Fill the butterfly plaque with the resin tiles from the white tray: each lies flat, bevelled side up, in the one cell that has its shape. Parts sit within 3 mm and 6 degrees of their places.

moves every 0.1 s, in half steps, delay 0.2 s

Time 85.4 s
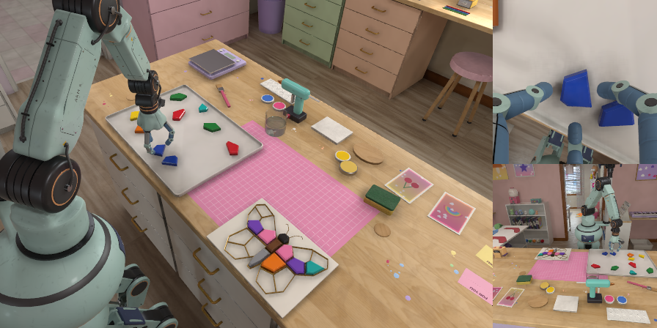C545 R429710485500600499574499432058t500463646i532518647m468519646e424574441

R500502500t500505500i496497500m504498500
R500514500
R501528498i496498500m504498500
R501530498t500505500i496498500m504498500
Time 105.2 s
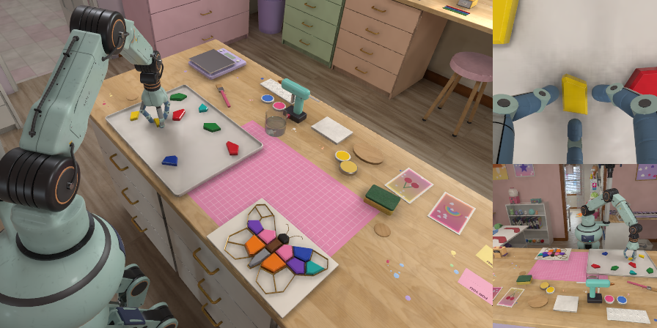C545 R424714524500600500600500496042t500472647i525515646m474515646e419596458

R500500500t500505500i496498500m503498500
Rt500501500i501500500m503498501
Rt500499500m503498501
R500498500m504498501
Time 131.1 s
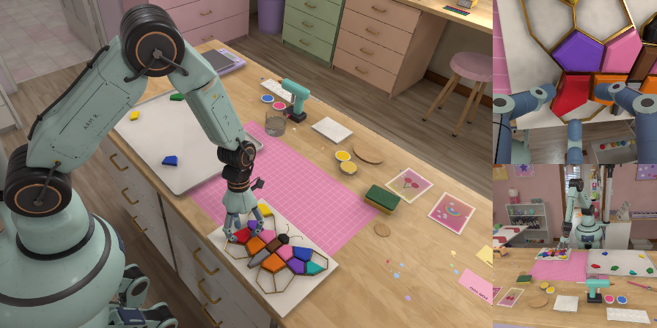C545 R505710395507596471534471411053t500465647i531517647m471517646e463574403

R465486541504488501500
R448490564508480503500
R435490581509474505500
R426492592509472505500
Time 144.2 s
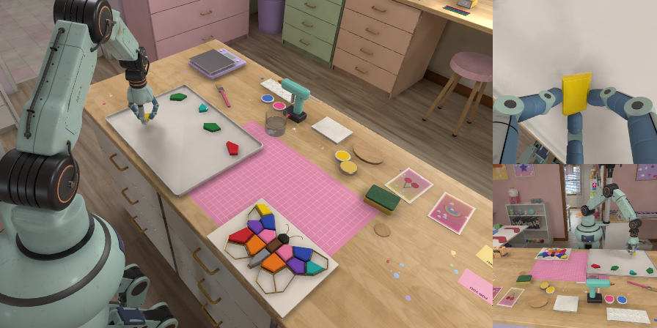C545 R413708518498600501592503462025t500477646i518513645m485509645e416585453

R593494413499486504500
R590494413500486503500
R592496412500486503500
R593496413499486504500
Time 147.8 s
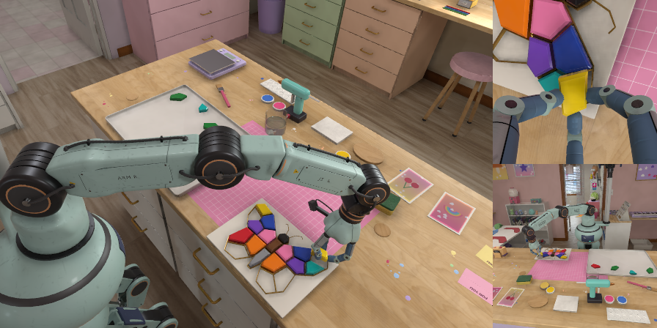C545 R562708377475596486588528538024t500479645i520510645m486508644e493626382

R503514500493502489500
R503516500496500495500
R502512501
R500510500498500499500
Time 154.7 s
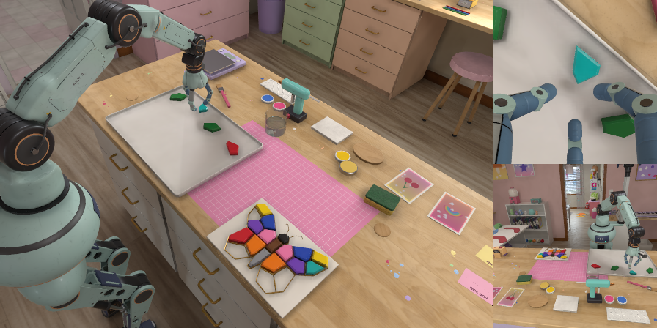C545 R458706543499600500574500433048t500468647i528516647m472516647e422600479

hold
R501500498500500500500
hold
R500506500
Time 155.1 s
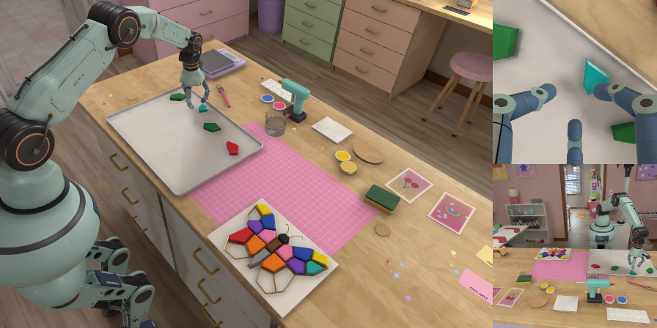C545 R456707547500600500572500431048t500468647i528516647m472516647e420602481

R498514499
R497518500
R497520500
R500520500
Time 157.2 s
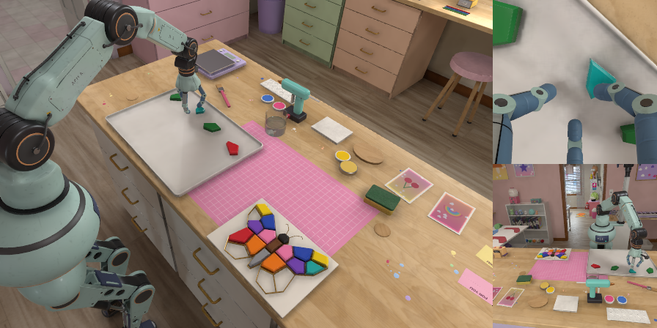C545 R453710543500600500574500433048t500468647i528516647m472516647e420600480

R529504508500460500500
hold
R500500500500498500500
hold
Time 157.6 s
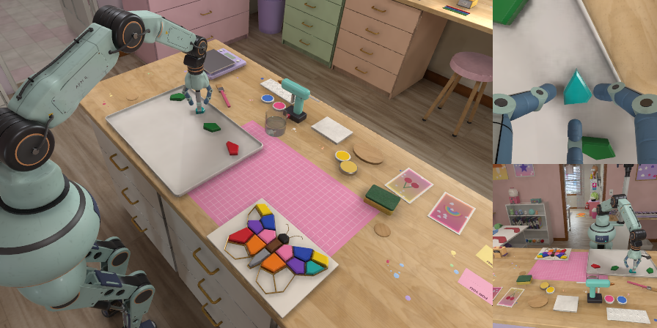C545 R461710546500600500594500465048t500468647i528516647m472516647e423605480

hold
R502514501t500506499i496497500m504498500
R502528501
R502530501t500506500i495497500m504498500
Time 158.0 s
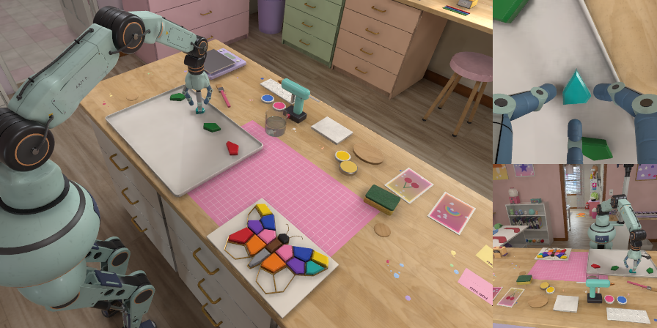C545 R461710546500600500595500468048t500468647i528516647m472516647e423606481

R500522500t500505500i495498500m504497500
R500512500t500504500i495498500m504497500
Rt500505500i495498500m504497500
Rt500505500i496497500m504498500
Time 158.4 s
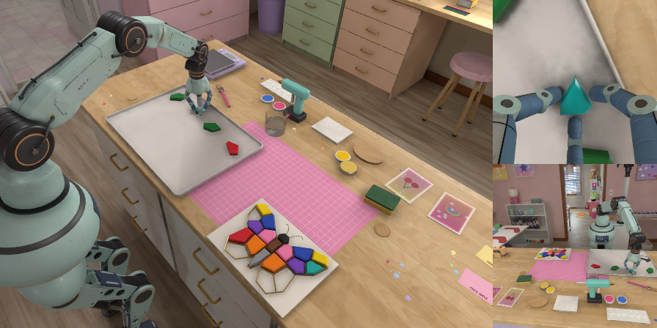C545 R461715546500600500595500467037t500475647i523513647m477514647e424609482

Rt500501500i500499500m504498500
Rt500502499i497498499m503498499
R500500500t500505497i492495496m507496496
R500486500t500509496i488493494m510494495
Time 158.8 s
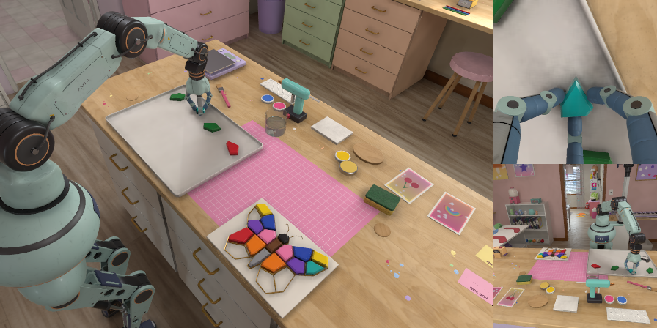C545 R461716546500600500595500467030t500478647i521512647m480512647e424610482

R501468498t500509496m510494495
R503464490
R510472475498500499500
R519482449498502496500
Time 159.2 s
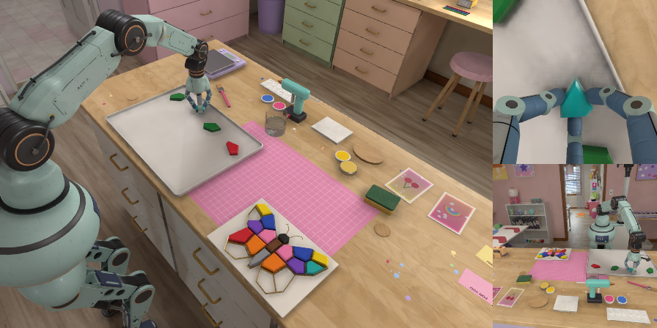C545 R461712546500600500595500468028t500479646i519511646m481511646e423607481

R531486425496504495500
R538488403496506495500
R543488389495506494500
R545488383495506494500
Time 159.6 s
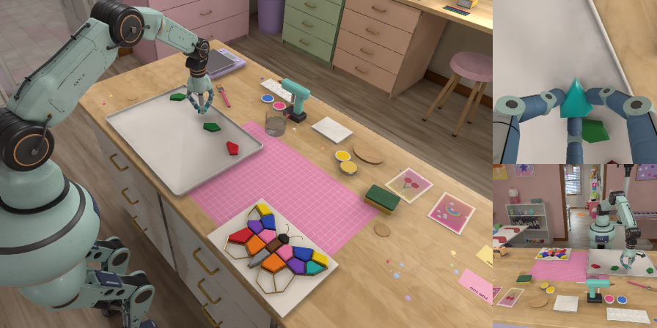C545 R466708535503600499594497466028t500479646i519511646m481511646e425598475

R544492385495506494500
R545492383493508492500
R546494386493508492500
R545496383493506492500
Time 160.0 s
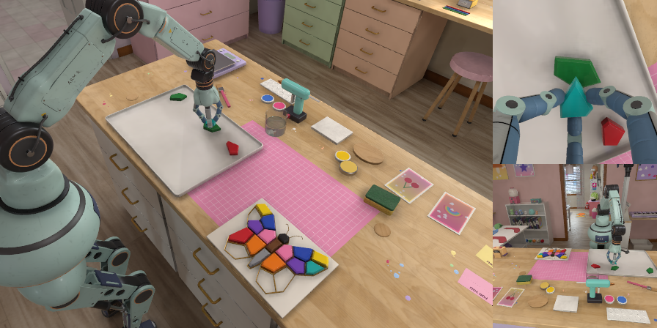C545 R475706510507600496592492462028t500479646i519511646m481511646e428587464

R545496383493506492500
R545496383495506494500
R545498383495506494500
R546500386493506492500
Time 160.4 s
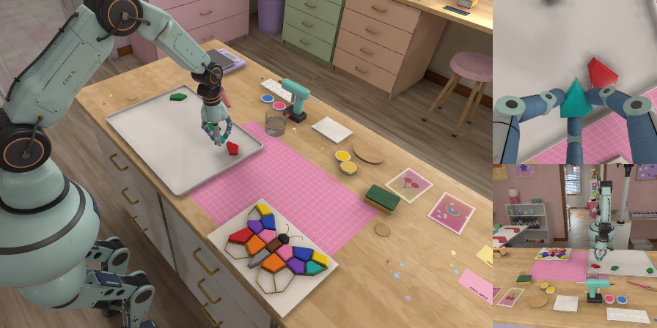C545 R486705485513599492589485458028t500479646i519511646m481511646e432580453

R545502383493506492500
R545502383493508492500
R544502385493508492500
R546504386492506494500
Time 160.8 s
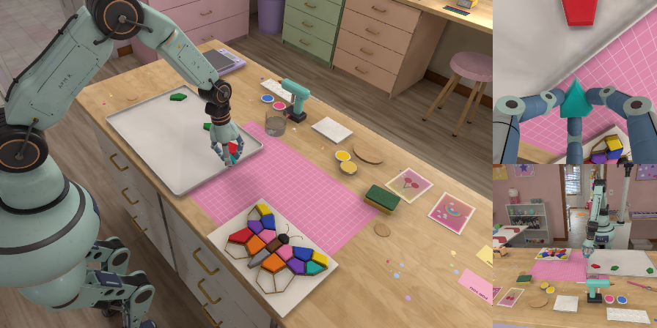C545 R496705459517598488586479454028t500479646i519511646m481511646e436577442

R545508383492506494500
R543508389493506492500
R539508398495506494500
R530508422494504495500
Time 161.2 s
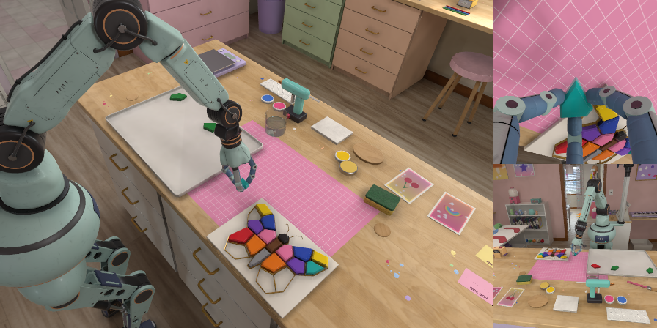C545 R506706434521596482583473451028t500479646i519511646m481511646e442578432

R521508448495502496500
R512504474
hold
hold
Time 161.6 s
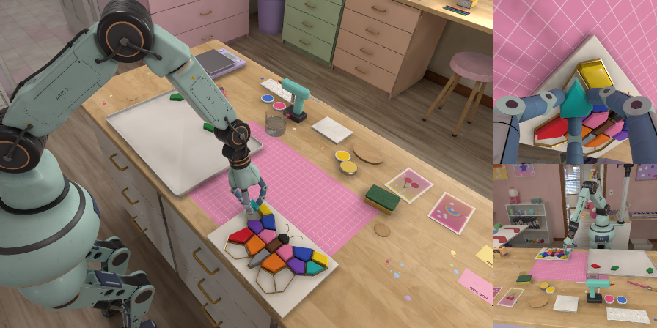C545 R513708416523595479580469449028t500479646i519511646m481511646e446580424

hold
R500510500506500495500
R500518500512498491500
R500518500
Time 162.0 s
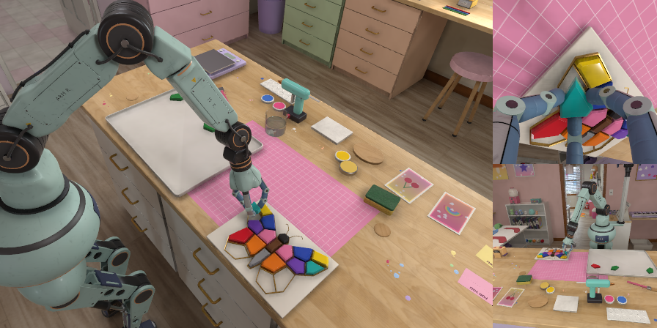C545 R514708415524595478580468449028t500479646i519511646m481511646e446580424

R498514499
R500508500
hold
hold
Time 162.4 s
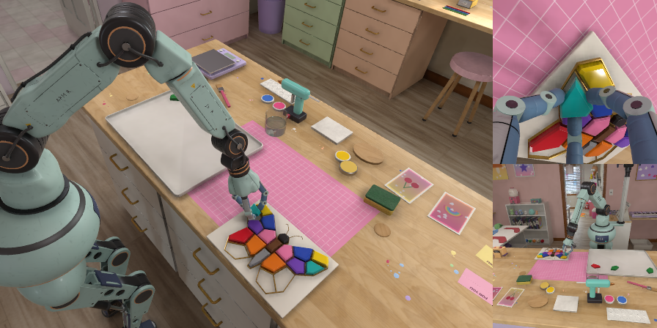C545 R514711415528595483579468448028t500479646i519511646m481511646e448581422

R500502500t500506498i493495497m508495497
Rt500502499i497498499m503498499
R500500500t500499500i501501500m499501500
R500496500t500497500i503502500m497502500
R500488500t500495500i504503500m496503500
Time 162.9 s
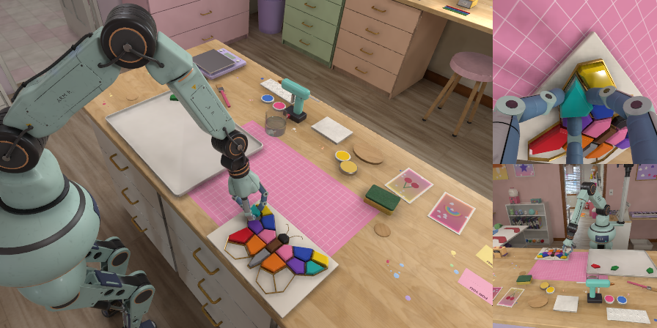C545 R514712415528595483579468448028t500478646i520511646m480511646e448582423

R499480502t500484500i513508500m487508500
R497478510502504501500t500486500i511506500m489507500
R496480525503510502500
R493484548504520505500t500497500
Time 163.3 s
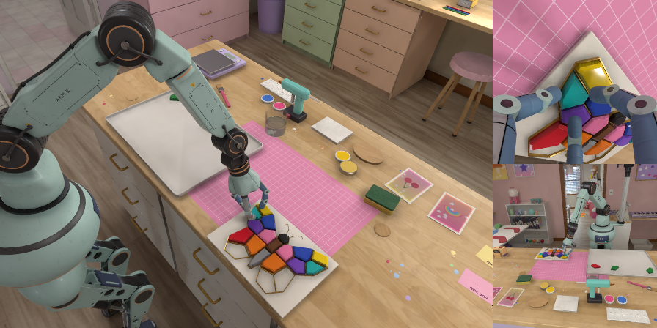C545 R514710415528595483579468448041t500471647i525515646m475514647e447580422

R486488570505528506500
R482490592508536509500
R479492605510542510500
R478496610510544510500
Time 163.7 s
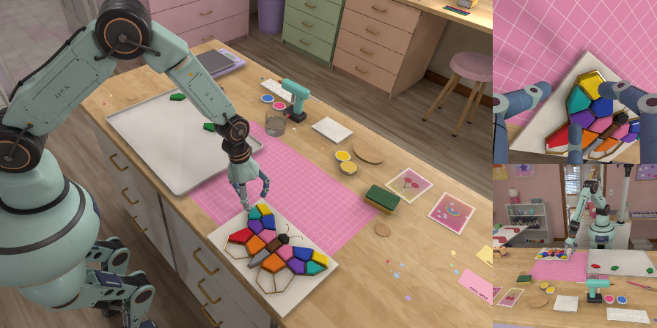C545 R512706425522596483572472437060t500462647i533519646m467519646e444579427

R478498610511544509500
R478502610512544507500
R478506610514544508500
R478510607514544505500
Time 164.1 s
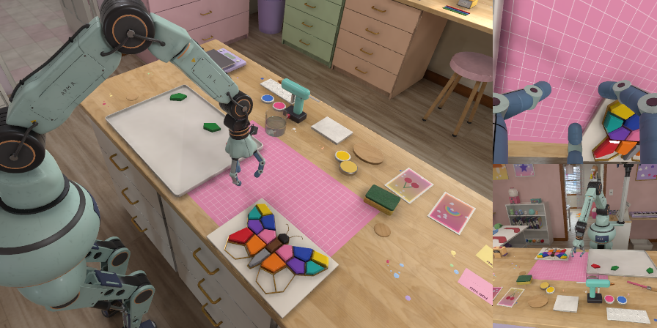C545 R506705448510598484549481415060t500462647i533519646m467519646e443582437

R479510608515544504500
R479514602515542504500
R479516595513540503500
R484516573510530500500
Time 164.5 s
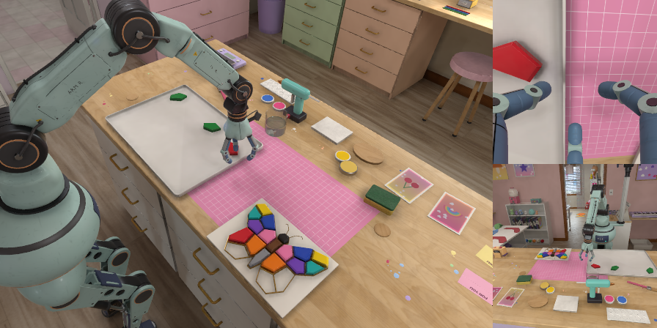C545 R501706472502600492519492402060t500462647i533519646m467519646e443587446

R489512550508520499500
R496508525506510499500
hold
hold
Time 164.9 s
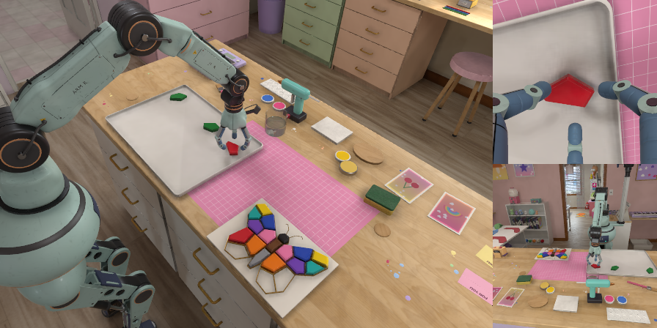C545 R497709489500600499495499400060t500462647i533519646m467519646e442592453

hold
hold
hold
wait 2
R498514499t500505500i496498500m504497500
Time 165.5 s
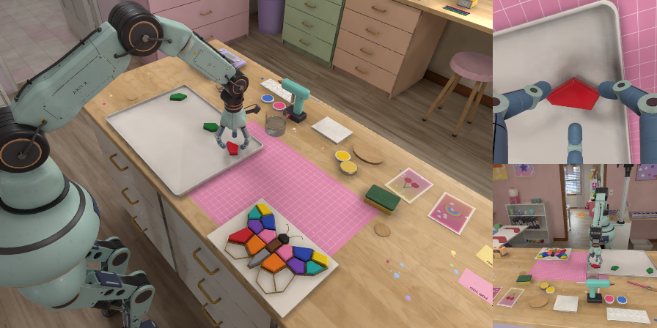C545 R497710490500600500494500400060t500462647i533519646m467519646e442592453

R498528499500502500500
R500530500t500505500i496498500
R500522500t500505500i496498500m504498500
R500512500t500505500i496498500m504498500
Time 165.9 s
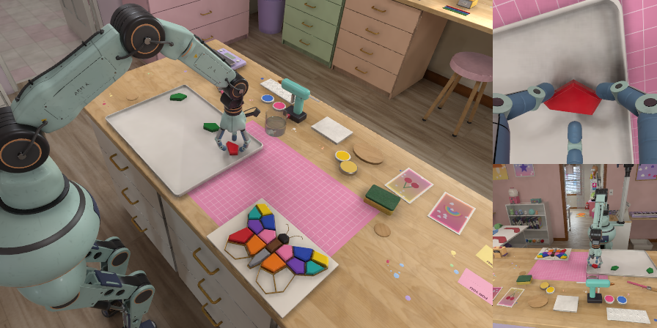C545 R497714490500600500493500400053t500466647i530518646m470517646e443594454

Rt500505500i496498500m504498500
Rt500505500i497498500m504498500
Rt500505500i497498500m504498500
Rt500499500i496497500m500500501
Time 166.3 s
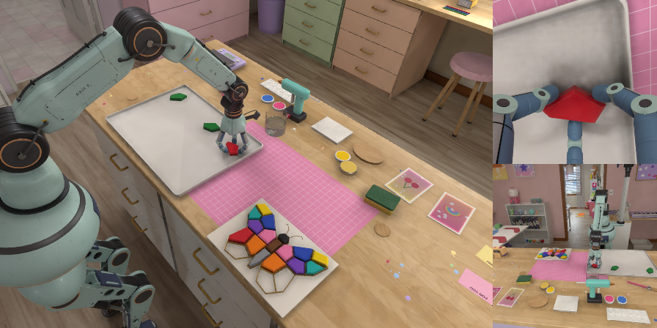C545 R497716490500600500493500400042t500472647i526515646m474515646e444596454

Rt500502499i497498499m504498499
Rt500506497i493496497m508495496
R499498502t500510497i490495496m512493495
R499484502t500509497
R501468498500498500500
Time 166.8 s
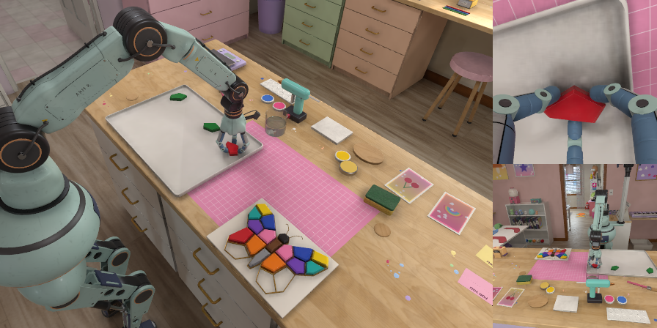C545 R497716490500600500493500400039t500473646i524514646m475514646e444596454

R504466488500494500500i490496496
R508472473498488499500
R515478445500472497500
R521484418500458497500
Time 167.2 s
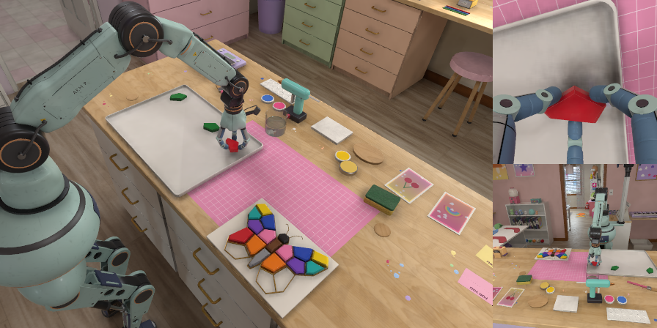C545 R497710488500600500496500400038t500474646i524513646m476514646e442592453

R529488394498448496500
R533488379498442493500
R534488375499438494500
R533490376499438494500
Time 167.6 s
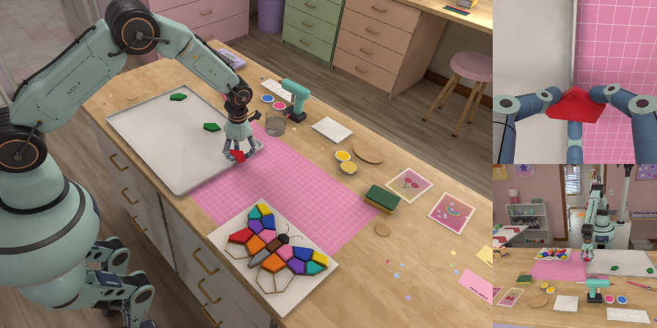C545 R503707469504600500530499405038t500474646i524513646m476514646e443586444

R534492375499438494500
R534494375502438494500
R534496375502436494500i490497497m511493496
R534498372502436494500
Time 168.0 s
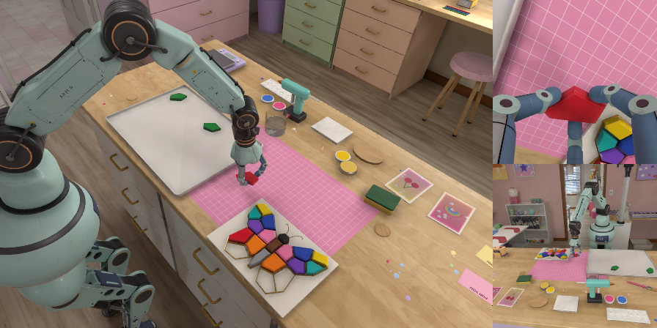C545 R511705442507600503569497428038t500474646i524513646m476514646e446581430

R534500375502438497500
R534500372502436497500
R537502371504436495500
R534504372505436496500
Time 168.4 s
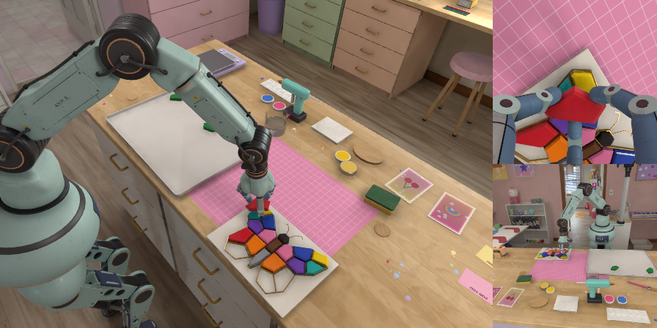C545 R518704414507599510595496468038t500474646i523514646m475514646e450583414

R535506373505436496500
R535506377505438496500
R532508381504440498500
R530510389503444500500
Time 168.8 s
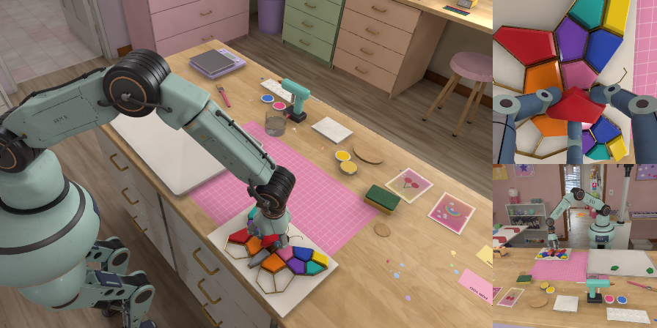C545 R526705386503598518599494515038t500474646i523514646m475514646e456592397

R525510413503456500500
R517510442503472500500
R509506472501486498500
hold
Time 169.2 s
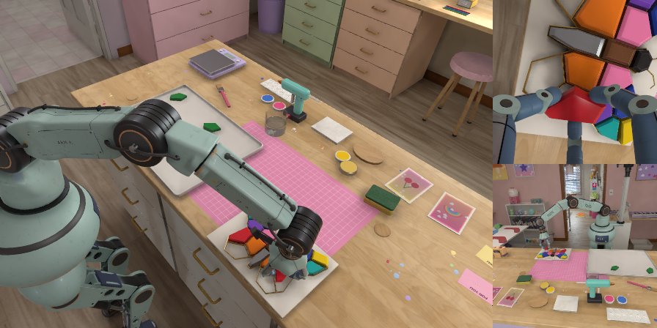C545 R532707365496598521587493550038t500474646i523514646m475514646e460609382

hold
hold
hold
R498510503498500499500
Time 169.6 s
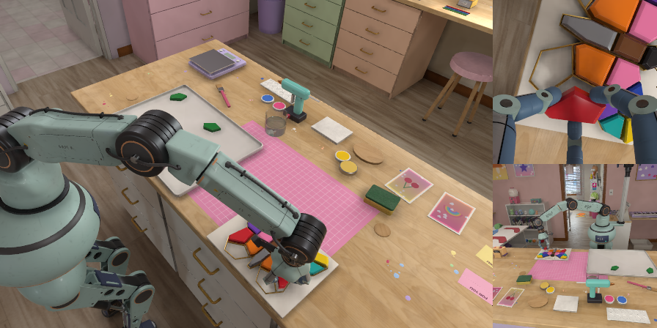C545 R533707363496598521584492553038t500474646i523514646m475514646e461614379

R495520506
R496522505
R502516501
R502510501
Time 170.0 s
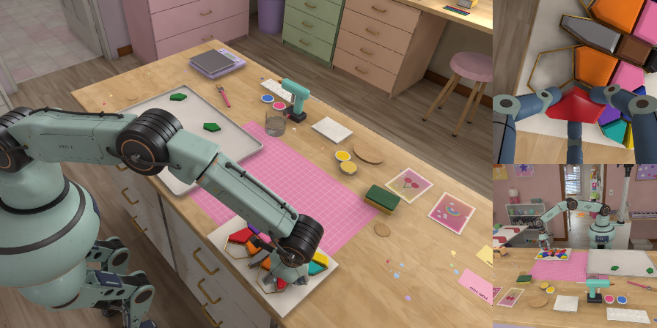C545 R532710364496598521584492553038t500474646i523514646m475514646e461614380

hold
hold
hold
Rt500505499i493498498m509495497
R500502500t500502499i498499499m503498499
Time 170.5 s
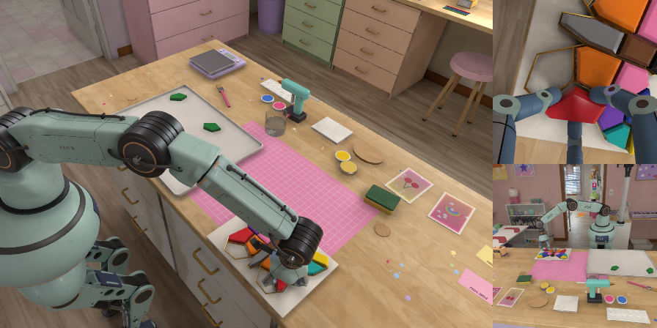C545 R532712364496598521584492553038t500474646i523514646m475514646e461615380

Rt500499500i501501500m499500500
R500496500t500497500i503502500m497502500
R500486500t500495500i504503500m496502500
R499480502t500487500i510506500m491506500
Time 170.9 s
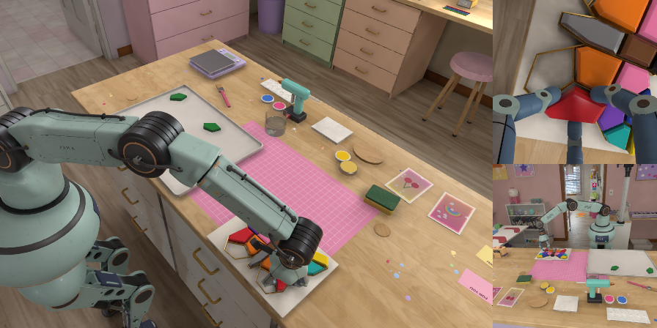C545 R532712364496598521584492553041t500473646i525515646m474515647e462615380

R495480509t500489500i508504500m493504500
R492482524497500500500t500493500
R484486551m499501500
R474488576497500500500i501500501
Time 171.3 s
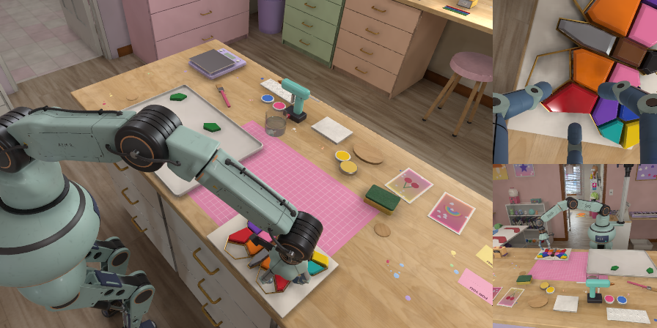C545 R532708365496598520584492553061t500461646i533520646m466519647e461612380

R466492595496502499500
R462492610496502499500
R460492616497502500500
R458494616497502500500
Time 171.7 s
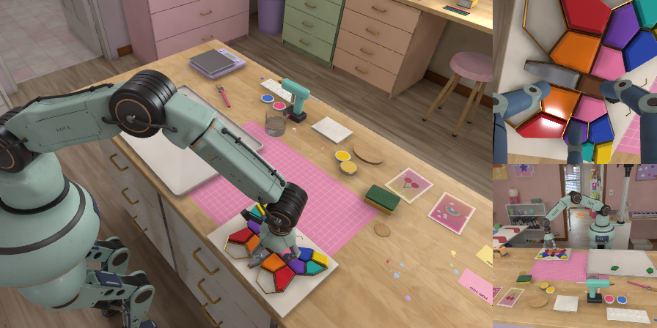C545 R526706383497598517585493553063t500461646i534520647m466520647e458599390

R458496616497500500500
R460496613497500500500
R460496616494502501500
R460498616
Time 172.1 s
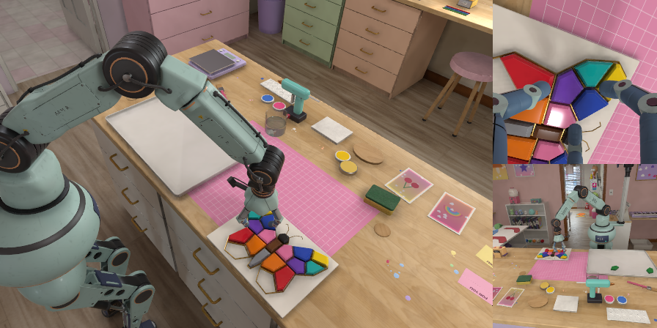C545 R516705408498599515585494552063t500461646i534520647m466520647e454588406

R460500616497502500500
R460500613497502500500
R458500616497500500500
R459502618496500499500
